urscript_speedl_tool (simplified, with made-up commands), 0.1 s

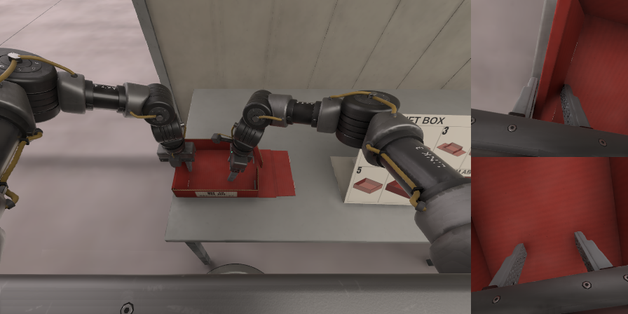R -16 629 391, -27 96 0, 0 0 100, 72. L -187 619 388, 1 100 0, 100 -1 0, 35. Base. Head 0 55. Camera 1446, 0 82 58, 100 0 0

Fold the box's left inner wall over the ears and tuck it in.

right: speedl(in_tool([0.000, 0.000, 0.000, 0.00, 0.00, 0.00]), a=5)
right: rq_move(88)
left: speedl(in_tool([0.004, -0.001, 0.013, 0.00, 0.00, 0.00]), a=5)
left: rq_move(174)
set_base([0.000, 0.000, 0.00])
set_head([0.00, 0.00])
